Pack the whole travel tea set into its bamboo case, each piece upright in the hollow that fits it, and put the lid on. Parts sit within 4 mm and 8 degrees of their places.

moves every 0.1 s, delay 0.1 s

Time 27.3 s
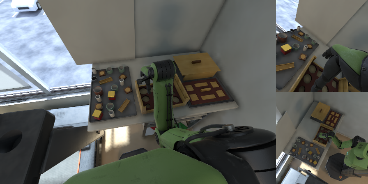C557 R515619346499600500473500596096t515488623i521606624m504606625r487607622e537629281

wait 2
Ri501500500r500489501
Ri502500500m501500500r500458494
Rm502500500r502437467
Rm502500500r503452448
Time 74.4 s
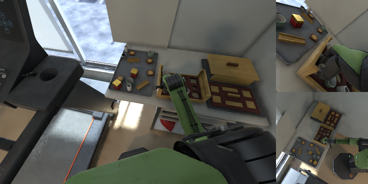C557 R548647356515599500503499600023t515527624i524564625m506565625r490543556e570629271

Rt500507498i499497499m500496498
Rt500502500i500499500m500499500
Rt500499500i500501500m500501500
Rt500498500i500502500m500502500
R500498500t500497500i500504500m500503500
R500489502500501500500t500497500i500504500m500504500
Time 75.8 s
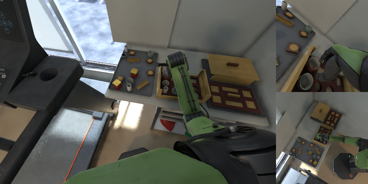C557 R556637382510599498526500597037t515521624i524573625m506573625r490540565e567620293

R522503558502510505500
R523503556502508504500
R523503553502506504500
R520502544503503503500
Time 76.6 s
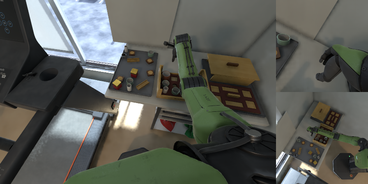C557 R569638418500600499540500592037t515521624i524573625m506573625r490540566e561596321

hold
hold
B501500501
B507500509
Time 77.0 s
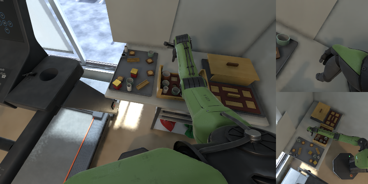C557 R569639418500600500540500592037t515521624i524573625m506573625r490540566e561596321

B519500525
R498501502 B532501545
R496503504 B543503563
B550504572
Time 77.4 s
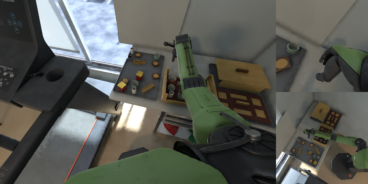C557 R568638418500600501540500592037t515521624i524573625m506573625r490540566e563597319

R497500501 B554504574
B553504572
B548504566
R500499499 B539503555
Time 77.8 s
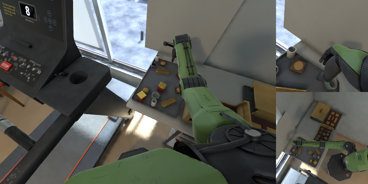C557 R568639418500600500540500592037t515521624i524573625m506573625r490540566e564596317

B528503538
R502498497 B514502519
hold
R503498497
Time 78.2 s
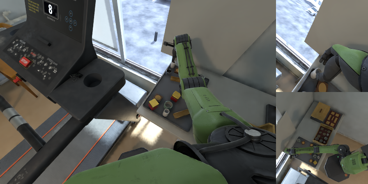C557 R569639417500600500540500592037t515521624i524573625m506573625r490540566e562596320

hold
hold
hold
hold
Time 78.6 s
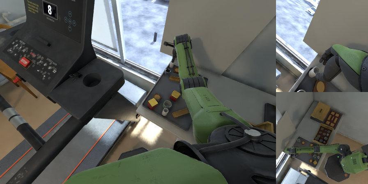C557 R569639418500600500540500592037t515521624i524573625m506573625r490540566e561597321

hold
R500504501 B500500500
R499508502
R499507502500499500500
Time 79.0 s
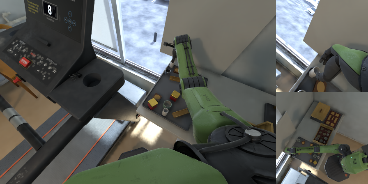C557 R569639418500600500540500592037t515521624i524573625m506573625r490540566e561596322

hold
hold
hold
hold
R500504500
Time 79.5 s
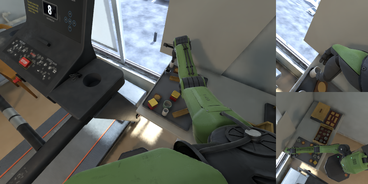C557 R569641418500600500540500592037t515521624i524573625m506573625r490540566e561596322

R501509500
R501513500
R500514500500499500500t500504500i500496500m501496500
R500513500t500505500i500495500m501495500
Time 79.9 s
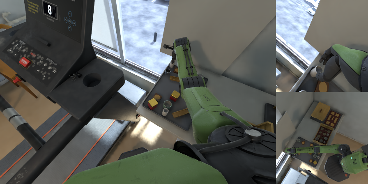C557 R569644418500600500539500592037t515521624i524573625m506573625r490540566e560596322

R500510500500499500500t500505500i500495500m500495500
R500506500t500504500i500495500m500495500
R500502500t500504500i500495500m500495500
Rt500499500i500495500m500499500
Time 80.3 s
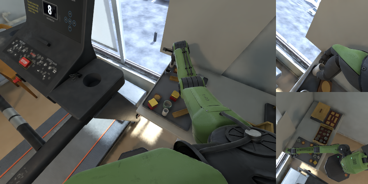C557 R569648418500600500538500592026t515526624i524567625m506567626r490540566e560596322

Ri500495500
Rt500504499i500499500m500497499
Rt501511498i499498499m500495498r500500498
R500499499t501510498m500496499r500500497
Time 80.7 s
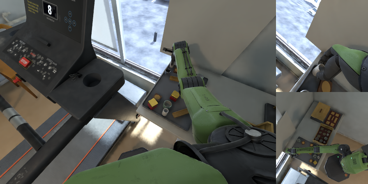C557 R569649418500600500538500592025t515524625i524563626m506565626r490540566e560596322

R500489499501501500500t501510498i499497499m500496499r500500497
R500479498502502500500t500510498i500496499m499495499r500500497
R499473493501503500500t500511498i500495499m499494498r500500497
R497474484500503500500r500500497
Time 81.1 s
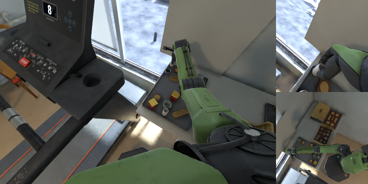C557 R569644418500600502540499592023t515527624i524564626m506565626r490540562e561598320

R495480473499504499500i499495498r500500497
R493488461498505500500t501512497i499494498m500493497r500501497
R492496453498506500500t501513496m500492497
R492502450499505500500t501515496i499494498r500501498
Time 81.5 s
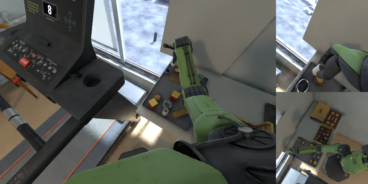C557 R568636407501600501545499589022t515527625i524563625m506565626r490540558e565605313

R493509457499504500500r500501499
R495512469r500501499
R497509484500501501500
R498504495
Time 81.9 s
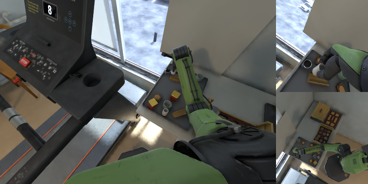C557 R565638390501600500550499587022t515527624i524563625m506565626r490542557e570615300

hold
R499500501499500500500
hold
hold
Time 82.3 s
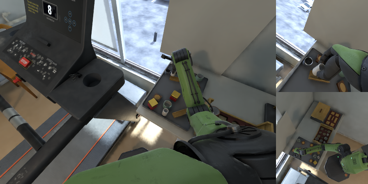C557 R565640389500600500550500586022t515527624i524563625m506565626r490542556e571616299

B500500499
B500500492
B500500479
R501500499 B500500464
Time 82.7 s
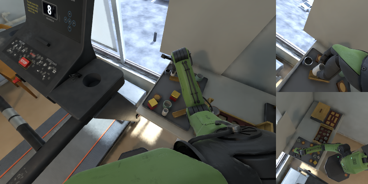C557 R565640389500600500550500586022t515527624i524563625m506565626r490542556e571616299

R502500499 B500500450
B500500439
B500500431
B500500426
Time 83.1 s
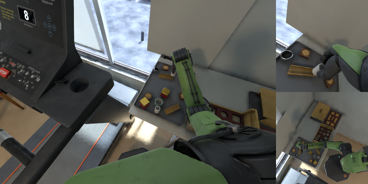C557 R565640388501600500550500586022t515527624i524563625m506565626r490542556e571616299

R500499499 B500500425
R501499499500501500500 B500500427
B500500431
R500500500 B500500439
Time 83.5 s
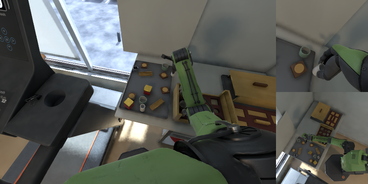C557 R565640388500600500551500586022t515527624i524563625m506565626r490542556e571616299

B501500451
B501500464
R498500501 B500500479
hold
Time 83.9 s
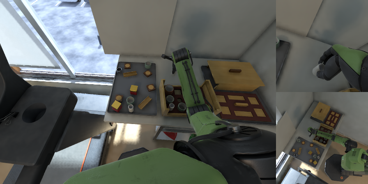C557 R565640388500600500551500586022t515527624i524563625m506565626r490542556e571616299

R498499500500499500500
R499499500
hold
hold
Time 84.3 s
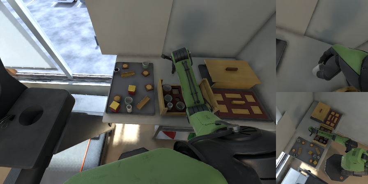C557 R565640389500600500550500586022t515527624i524563625m506565626r490542556e570616299

hold
R500495492501501500500
R500491482501503500500
R501493468500505500500
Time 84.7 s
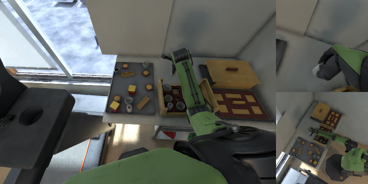C557 R565638386500600501551499586022t515527624i524563625m506565626r490542556e571616298

R501498455499507500500
R501502444499508500500
R501502439500508500500
R501504437500507500500
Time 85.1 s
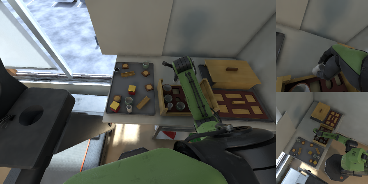C557 R566638367500600501560499580022t515527624i524563625m506565626r490542556e578620287

R501505441500505500500
R501508453499504500500t501514496m500491496r500501499
R501510467
R500508483
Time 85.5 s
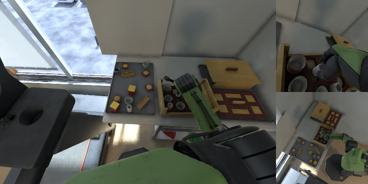C557 R567640345500600501565499576022t515527624i524563625m506565625r490543556e588621270

R499504494499501500500
hold
R499500501
hold
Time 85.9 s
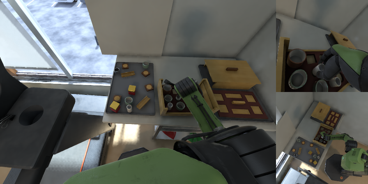C557 R567642342500600500566500575022t515527624i524563625m506565625r490543555e590621266

R500500500500500500500
hold
R499503500499497499500
R499507499498495499500
R500508499
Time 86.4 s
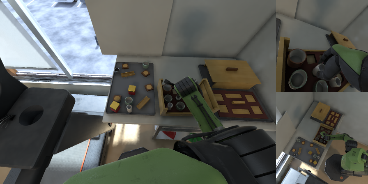C557 R567642342501600500565500576022t515527624i524563625m506565625r490543555e590621266

R502507500
R501507501500499500500
R500507500500497500500
R499505500
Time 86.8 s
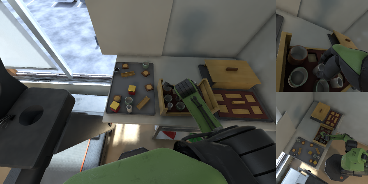C557 R567645342501600498562501578022t515527624i524563625m506565625r490543555e590621264

hold
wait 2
Rt500507498i499497499m500496498
Rt499500500i500499500m500499500
R499499500t500499500i500502500m500501500
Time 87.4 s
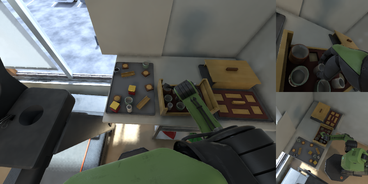C557 R567647342501600498560500580022t515527624i524563625m506565625r490543555e590621263

R499497500t500498500i500503500m500503500
R499488500500501499500t500497500i500504500m500504500
R500477500500502498500i500504500
R498468503501501497500i500504500m500503500r500499503
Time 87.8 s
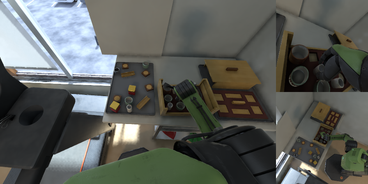C557 R567645342502600498561500579028t515524624i524566625m506568625r490543555e590621264

R494464508501498497500r500499505
R486470520500493499500t501500500i500502500r500499506
R478480533499487500500t500497500i500505500m500504500r500499506
R471491546497480500500t500490500i500512500m500511500r500499505
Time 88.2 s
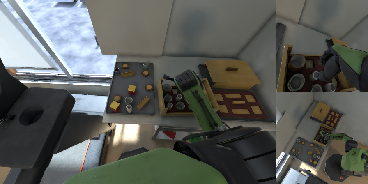C557 R564631346505600500558498581033t515522624i524570625m506571625r490542560e586621275

R467498554496475498500t500490500
R465503558497471496500r500499502
R465504559498469494500
R465504557500469493500
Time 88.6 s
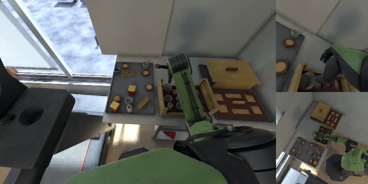C557 R553629364507600496533501594053t515513625i524581625m506581625r490541565e568622290

R463504557501470493500
R462505556501472493500
R462505556502475493500
R463506555503477494500
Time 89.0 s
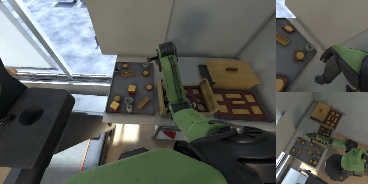C557 R536631391519598501485502599055t515512624i524582625m506582625r490540566e550616305

R463509552504480495500
R468516542504485497500
R476524531503490498500
R486529518502494499500
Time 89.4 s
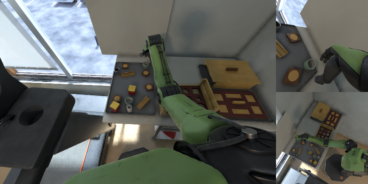C557 R522634412525596511458501591055t515512624i524582625m506582625r490540566e538604317

R494529508501497499500
R499520502
R500508500
hold
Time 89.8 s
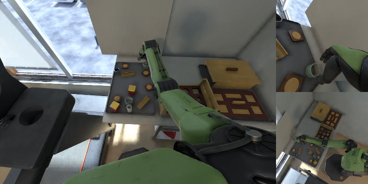C557 R518645418526596514453500588055t515512624i524582625m506582625r490540566e535600320

hold
hold
R500505500
R500509499
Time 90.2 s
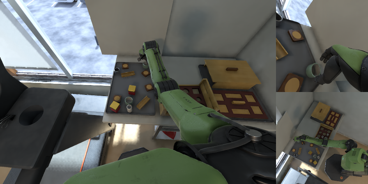C557 R518645418526596514453500588055t515512624i524582625m506582625r490540566e535600320

R500513499
R500514499500500500500t500506500i500496500m500496500
R500513500t500507500i500495500m500495500
R499510500t500506500i500495500m500495500
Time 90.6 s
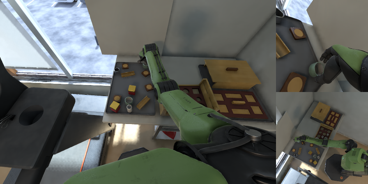C557 R518650417526596514453500588053t515513624i524581625m506581625r490540566e535601319

R499506500t500505500i500495500m500495500
Ri500496500m500495500
Rt500499500i500496500m500501500
Rt500503499i499500500m500499499
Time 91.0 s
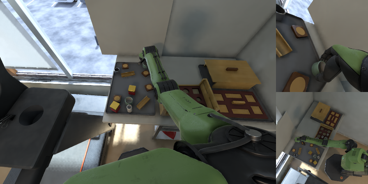C557 R518653417525596514453500588042t515518625i524575625m506576626r490540566e535600319

Rt501510499i499498500m500496499r500500498
Rt501515497i499495499m500493498r500500497
R501499500t501515497i500494499r500500497
R503490498500501500500i500493499m500491498r500500497
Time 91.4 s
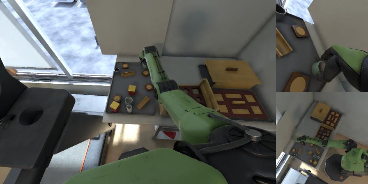C557 R518653417525596514453500588040t515520624i523575625m506576625r490540564e535600319

R507479493500502500500r500500497
R518475481500505500500i499493499r500500497
R530477468499509500500m500492498r500500497
R539482458499512500500
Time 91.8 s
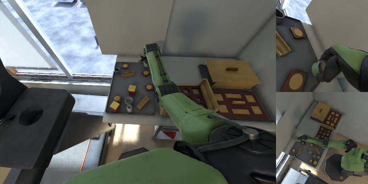C557 R521646414526596513456500590040t515520624i524574625m506575625r490540560e538605316

R543486452499514500500r500501498
R545489449499516500500
R545489449499517500500
R545489449499519500500r500501499
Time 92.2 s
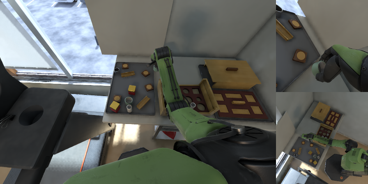C557 R536640397527596508471500596040t515520624i524574625m506575625r490541558e551618302

R545490449499521500500
R545490448499523500500
R544490447499525500500r500501499
R544489447500527499500
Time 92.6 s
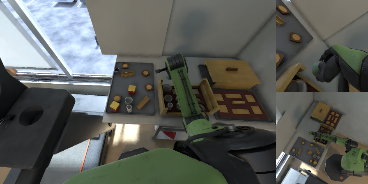C557 R557635373527596499502500600040t515520624i524574625m506575625r490542557e570622289

R543490448500528498500
R540495452500526497500
R537502458500523496500
R529513469499516497500
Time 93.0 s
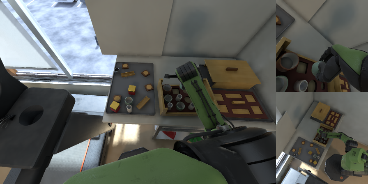C557 R574632352527596490539499592040t515520624i524574625m506575625r490543556e589617279

R519524481499509499500
R509530491499504501500
R504530497499501502500
R501520500500499502500
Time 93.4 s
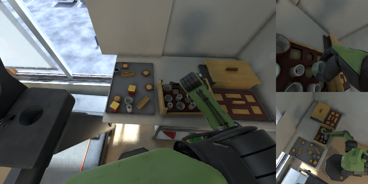C557 R583640342527595485553499585040t515520624i524574625m506575625r490543556e597615269

hold
hold
hold
hold
R498502499500498500500
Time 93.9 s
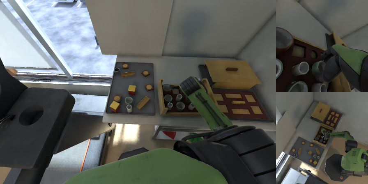C557 R583646342525596485552500585040t515520624i524574625m506575625r490543556e597615267

R497504498500496500500
R498505498500496500500
R499505499500497500500
R501505500500499500500
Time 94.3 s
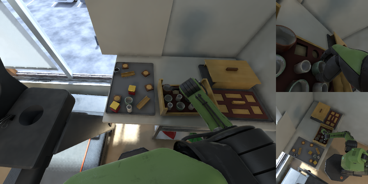C557 R582647342526596486549500587040t515520624i524574625m506575625r490543556e598615265

R503506500
R502507500500498500500
R499507500500496500500
R498504499
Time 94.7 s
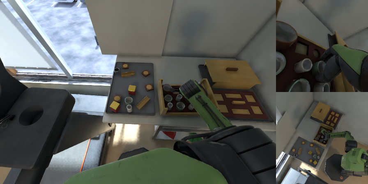C557 R583650342526596487547500588040t515520624i524574625m506575625r490543556e598615264

hold
R499500500
hold
Rt500511498i499495499m500494498
